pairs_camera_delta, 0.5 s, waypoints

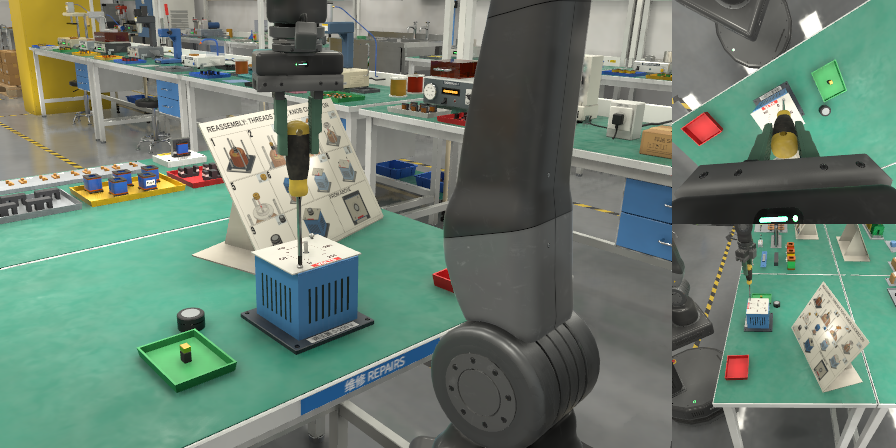R -50 -105 856, -1 95 32, -97 7 -25, 31. Base. Camera 469, 1 -95 -32

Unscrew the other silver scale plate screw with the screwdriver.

position x=+1 y=-11 z=-3 rotation rx=+0.3 ry=+9.0 rz=+2.7 grip=-9 | base forward=+0 left=+0 turn_left=+0.0
